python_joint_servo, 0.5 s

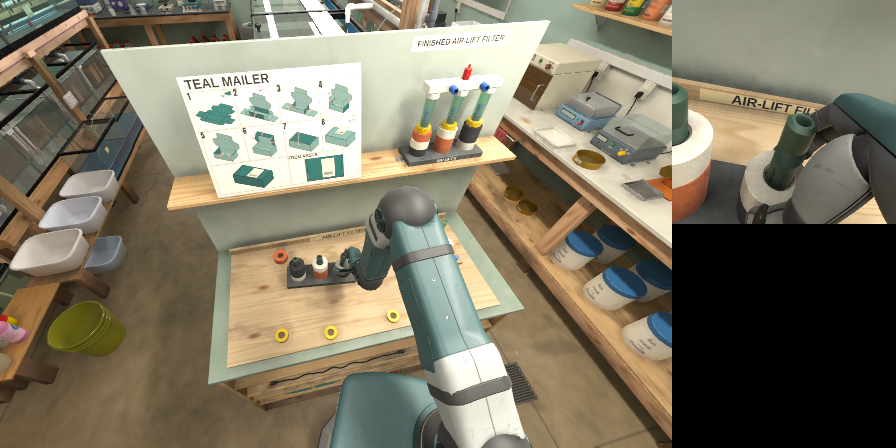R joints -28 60 113 -41 35, 533 288 958, 7 42 -90, 100 2 8, 49, tips 16 14 124, 21 78 125, 4 77 125. Torso joints 860. Base. Head 14 49. Camera 15 191 1808, 63 15 -76, 23 -97 0
arm.servo_j([-0.490, 1.054, 1.968, -0.716, 0.604])
arm.gripper.move(0.049)
arm.move_thumb(0.016, 0.014, 0.124)
arm.move_index(0.021, 0.078, 0.125)
arm.move_middle(0.004, 0.077, 0.125)
torso.move(0.860)
base.move(0.000, 0.000, 0.000)
head.move(0.236, 0.864)

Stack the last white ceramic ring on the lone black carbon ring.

arm.servo_j([-0.491, 1.053, 1.969, -0.717, 0.604])
arm.gripper.move(0.072)
arm.move_thumb(0.016, 0.003, 0.124)
arm.move_index(0.021, 0.089, 0.125)
arm.move_middle(0.004, 0.089, 0.125)
